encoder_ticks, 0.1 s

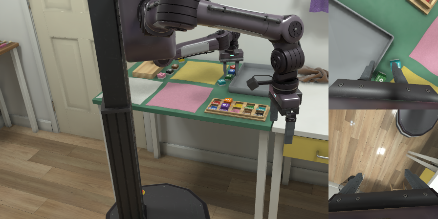R joints -10 111 -4 106 -70 16 110, 386 -478 265, 0 0 -100, 0 100 0, 110. L joints 0 5 9 98 31 -101 48, 432 341 66, 0 -1 -100, -100 5 0, 44. Torso joints 792. Base. Camera 32 -1375 862, 3 87 -49, 99 -7 -7
1935,3315,1999,3253,1254,2233,3299,110,2051,2110,2146,3168,2406,897,2590,44,792,0,0,2048

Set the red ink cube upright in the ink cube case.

1935,3315,1999,3253,1254,2233,3299,110,2103,2123,2204,3103,2405,908,2578,44,792,0,0,2048
